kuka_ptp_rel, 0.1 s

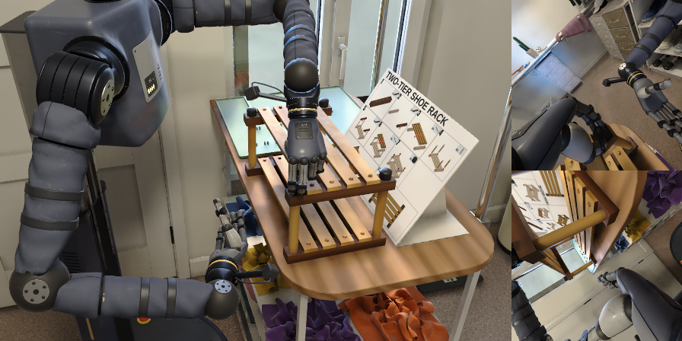R joints -14 32 -14 99 119 -79 55, 291 -99 128, -30 77 56, 24 63 -74, 96, tips 15 -12 123, 21 106 124, 4 106 125, -13 107 122, -28 104 102. L joints 90 20 -101 105 84 -42 7, 432 -90 201, 0 0 -100, -16 99 0, 19, tips 15 -30 124, 24 -64 125, 7 -63 126, -10 -40 61, -21 -40 55. Torso joints 817. Base. Camera 461 -967 806, -10 83 -55, 99 12 -1

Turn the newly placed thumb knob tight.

L: GRIP(4.1)
L: SET_little({little_x -0.5, little_y 0.2, little_z -1.5})
